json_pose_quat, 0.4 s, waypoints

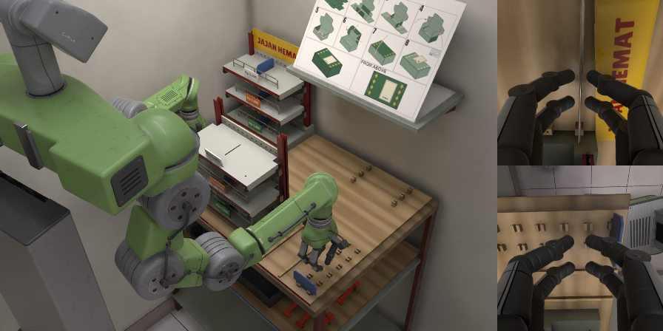R 443 -306 933, 0 0 -100, -98 21 0, 12, tips 19 -14 147, 18 14 147, -18 14 146, -18 -15 146. L 654 299 909, 0 0 -100, 98 -21 0, 13, tips 18 14 146, 18 -14 146, -18 -14 146, -18 14 146. Base. Camera -390 -763 2062, 60 48 -64, 58 -81 -6
{"right": {"position": [0.443, -0.306, 0.933], "rotation": [0.002, 0.629, -0.777, -0.001], "gripper": 0.012, "thumb": [0.019, -0.014, 0.147], "index": [0.018, 0.014, 0.147], "middle": [-0.018, 0.014, 0.146], "ring": [-0.018, -0.015, 0.146]}, "left": {"position": [0.654, 0.299, 0.909], "rotation": [0.000, -0.779, -0.627, 0.000], "gripper": 0.013, "thumb": [0.018, 0.014, 0.146], "index": [0.018, -0.014, 0.146], "middle": [-0.018, -0.014, 0.146], "ring": [-0.018, 0.014, 0.146]}, "base": [0.000, 0.000, 0.000]}

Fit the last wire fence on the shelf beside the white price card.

{"right": {"position": [0.443, -0.306, 0.934], "rotation": [0.004, 0.629, -0.777, 0.000]}, "left": {"gripper": 0.005, "thumb": [0.018, 0.010, 0.146], "index": [0.018, -0.010, 0.146], "middle": [-0.018, -0.010, 0.146], "ring": [-0.018, 0.010, 0.146]}}
